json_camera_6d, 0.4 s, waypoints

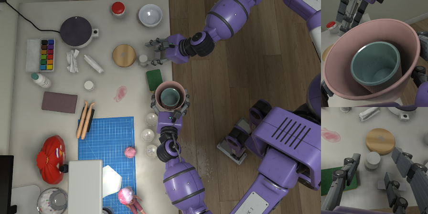R -31 -219 1093, -73 1 69, 16 -97 19, 56. L 37 -49 1059, 3 -82 56, 99 10 8, 106. Camera 1919, -1 -19 -98
{"right": {"position": [-0.031, -0.219, 1.093], "rotation": [-0.669, -0.243, -0.702, 0.157, -0.970, 0.186], "gripper": 0.056}, "left": {"position": [0.037, -0.049, 1.059], "rotation": [0.121, -0.557, -0.822, 0.992, 0.096, 0.080], "gripper": 0.106}}

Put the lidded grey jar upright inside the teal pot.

{"right": {"position": [-0.072, -0.217, 1.142], "rotation": [-0.669, -0.243, -0.702, 0.157, -0.970, 0.186], "gripper": 0.056}, "left": {"position": [0.038, -0.049, 1.058], "rotation": [0.121, -0.556, -0.822, 0.992, 0.096, 0.081], "gripper": 0.097}}
